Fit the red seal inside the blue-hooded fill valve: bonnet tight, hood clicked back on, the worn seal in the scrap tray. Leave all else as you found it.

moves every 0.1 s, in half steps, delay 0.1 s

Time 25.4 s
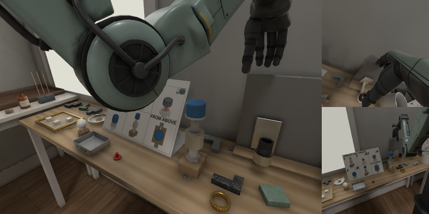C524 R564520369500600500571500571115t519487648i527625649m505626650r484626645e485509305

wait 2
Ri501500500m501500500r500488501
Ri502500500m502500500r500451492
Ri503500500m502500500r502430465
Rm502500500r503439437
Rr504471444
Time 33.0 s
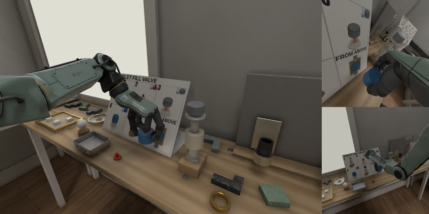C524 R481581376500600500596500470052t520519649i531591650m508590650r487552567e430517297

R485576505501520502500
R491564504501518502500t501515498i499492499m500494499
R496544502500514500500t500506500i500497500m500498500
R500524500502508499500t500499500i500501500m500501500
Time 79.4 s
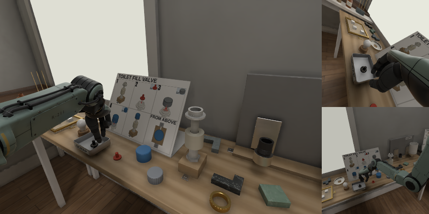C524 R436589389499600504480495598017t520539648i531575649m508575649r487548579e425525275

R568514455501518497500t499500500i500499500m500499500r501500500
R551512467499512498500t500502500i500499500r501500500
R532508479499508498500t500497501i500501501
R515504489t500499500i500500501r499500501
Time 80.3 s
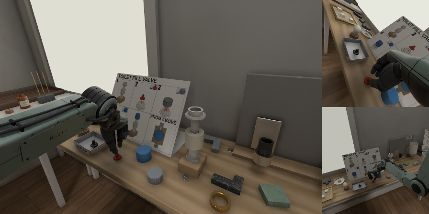C524 R453593378500600505495495600015t520539648i531573650m508574650r486548580e424526267

R500510500
R500518500
R498526501t500499500i500501500
R498526501t500503500i500497500m500496500
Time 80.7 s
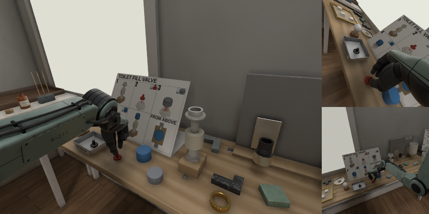C524 R453595378500600505495495600015t519539648i531573650m508574650r486548580e425526267

R500518500
R500508500t500504500i500496500m500496500
Rt500503500i500496500m500495500
R500500500t500503500i500496500
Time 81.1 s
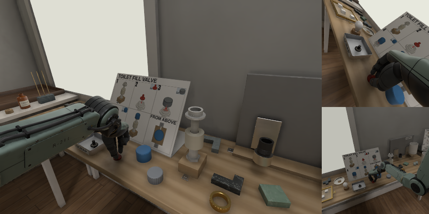C524 R453599378500600505495495600009t520542648i531570650m508570650r486548580e425526268

Rt500503500i500496500m500495500
Rt500501500i500496500m500495500
R500496500500502500500i499500500m500500499
R500490500t500505499i499499499m500500499r500500498
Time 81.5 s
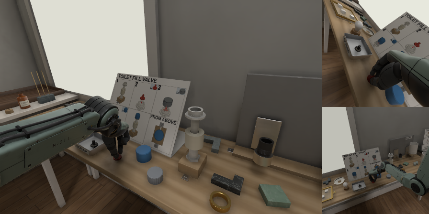C524 R453599378500600505495495600003t520543649i531567650m508565650r486548580e425526268

R502476499498504501500t501509497i499497498m500499498r500500496
R506460499499506503500t501510497m500497499
R518446497497508503500i499494498m500496498r500500496
R532436493496508502500r500500497
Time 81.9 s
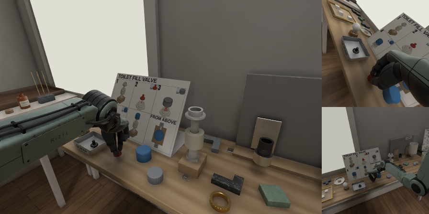C524 R453594378499600505498495600002t520546648i531567650m508565649r486548577e425526267

R551428491496510502500r500500497
R565424489496510502500r500501497
R572422486496510502500
R577420486495510504500m499497499r500501497
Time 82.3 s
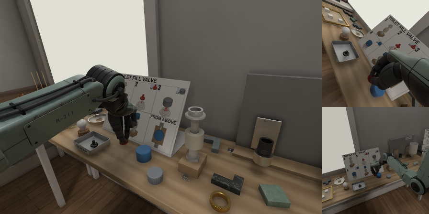C524 R463579376498600503505497600001t520546648i531567650m508565649r486549573e426526268

R579420485495510504500
R579420485496510502500r500501497
R581426485496510502500
R585430485496510502500
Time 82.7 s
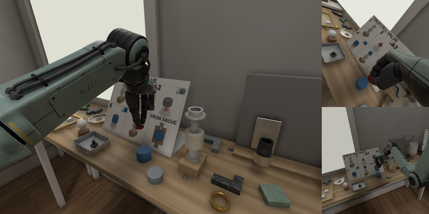C524 R480561372496600501513499599001t519546648i531567650m507564649r486550570e433524274

R589436483496508502500r500501498
R594444481494508502500
R599450481494510502500
R599454481497510503500
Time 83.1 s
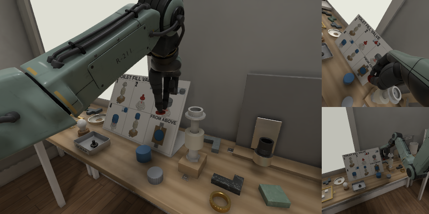C524 R499547368494600499519502598001t519546648i531567650m507564649r486551567e445520281

R589462483497510503500
R578472484496510502500
R556490489498510501500
R534506494498508501500
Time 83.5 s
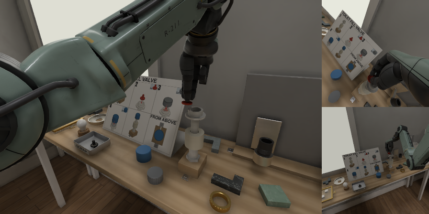C524 R519539364491600497527505596001t519546648i531567650m507564649r486551567e458514286

R516514497498506501500
R504514498
R497510499499502498500
hold
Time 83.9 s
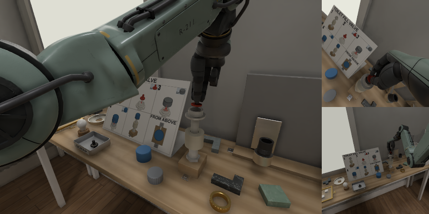C524 R523541363490599497531506595001t519546648i531567650m507564649r486551567e461513286

hold
R498504501
R497508499
R497508499
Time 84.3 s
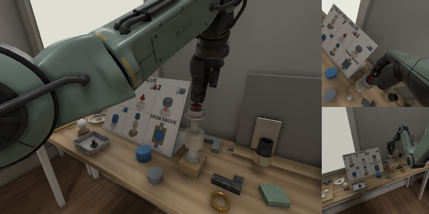C524 R523542363490599497532506595001t519546648i531567650m507564649r486551567e460513286

R500508500
R501508502
R503508501i499494498m500499500
R500506500503500497500
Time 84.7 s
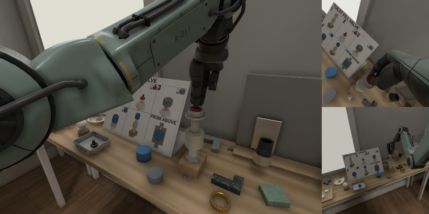C524 R523544363490599497532506595001t519546648i531567650m507564649r486551567e459514286

R497506497506500493500
R494508496509500490500
R494508496508500488500
R494508496508502488500
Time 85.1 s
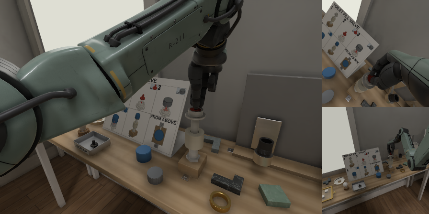C524 R523545363495600500532501595001t519546648i531567650m507564649r486551567e456516283

R497506497507500491500
hold
hold
hold
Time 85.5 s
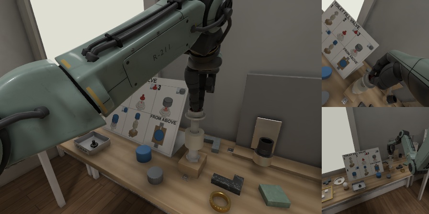C524 R522546363502600505532495595001t519546648i531567650m507565649r486551567e452518280

Rt501504499i499497499
Rt500499500i500499500m500499500
Ri500501500m500501500
Rt500499500
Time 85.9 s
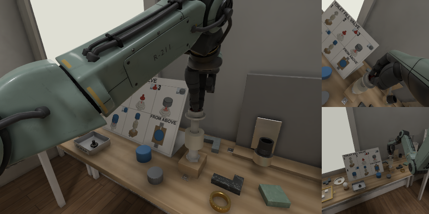C524 R522546363502600505532495595002t519545648i531567650m507565650r486551567e452518280

Rt500499500i500501500m500502500
Rt500498500i500501500m500502500
Rt500494500i500505500m500506500r500500501
Rt500487501i500510500m500513500r500498506
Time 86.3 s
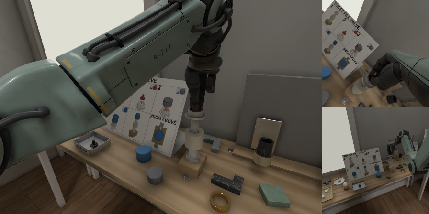C524 R522546363502600505532495595004t519545648i531569650m507567649r486551567e452518280

Rt501485501i499510499m500512500r500497509
Rt501486501i500505500m501507500r500498509
Rt500497500m501501500r500499506
Rt500503500r500500504
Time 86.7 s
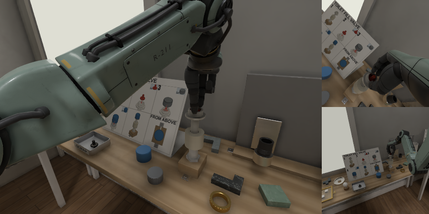C524 R522547363502600505532495595030t520530648i531579650m508579649r486548576e452518280

R498496501i500499500
R498490501500498500500t500503500
R500480500500494500500
R497468499500490500500
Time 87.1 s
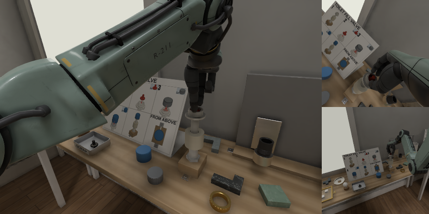C524 R522545363502600505530495595025t520534648i531578650m508578649r486548579e452518280

R487468501498488501500
R472480501498486501500
R452504501498484501500t500496500i500505500m500504500r500500501
R433528501498482501500t500492500i500508500m500508500
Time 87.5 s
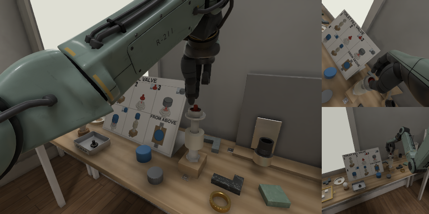C524 R518540363501600504521495598025t520534648i531578650m508578649r486548579e454517282

R420546502498482501500t500489500i500511500m500511500
R418554501498482501500t500489500i500511500m500511500
R425562498498484501500t500489500i500511500m500511500
R440570491498484501500t500492500
